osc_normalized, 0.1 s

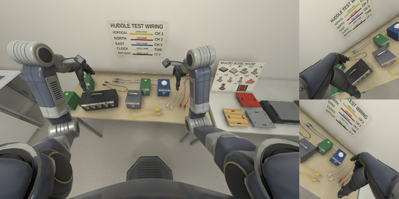R 515 -156 375, 0 0 -100, 100 0 0, 72, tips 15 -12 123, 16 105 124, 6 43 74, -10 40 66, -21 39 59. L 494 306 404, 0 0 -100, -100 0 0, 96, tips 15 12 123, 21 -106 124, 4 -106 125, -13 -107 122, -28 -104 102. Base. Camera 106 -4 766, 58 -1 -81, -2 -100 0

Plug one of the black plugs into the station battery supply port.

[0.000, 0.000, 0.000, 0.000, 0.000, 0.000, -0.49, 0.000, 0.000, 0.000, 0.000, 0.000, 0.000, 0.000, 0.000, 0.000, 0.000, 0.000, 0.000, 0.000, 0.000, 0.000, 0.000, 0.000, 0.000, 0.000, 0.000, 0.000, -1.00, 0.000, 0.000, 0.000, 0.000, 0.000, 0.000, 0.000, 0.000, 0.000, 0.000, 0.000, 0.000, 0.000, 0.000, 0.000, 0.066, 0.126, 0.011]
